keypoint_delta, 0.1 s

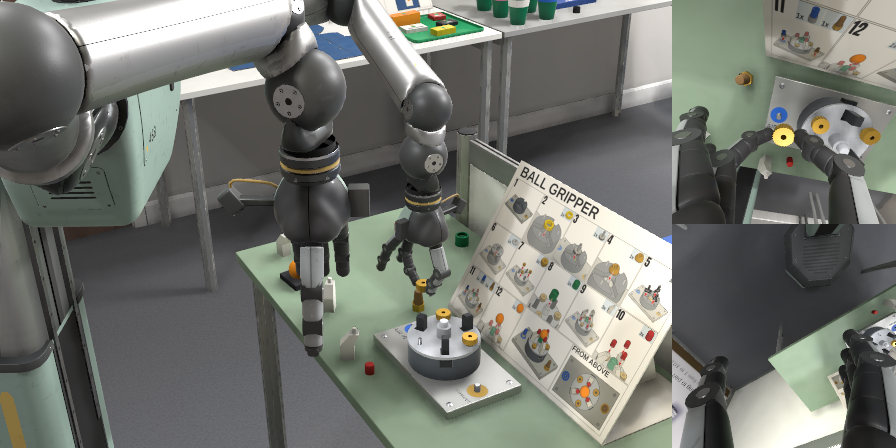R -41 502 793, 0 100 0, 5 0 100, 126, tips 0 -75 145, 23 74 147, 0 74 147, -23 74 147. L 113 784 1280, 0 100 0, 58 0 -82, 21, tips 0 19 145, 23 -88 140, 0 -19 146, -23 -87 140. Base. Camera 897, -2 46 89, 100 4 0

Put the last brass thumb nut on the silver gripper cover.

R500500500i500500500 L492490440489500511511499489t500495499i500500500m500506498r500498499 B500500500
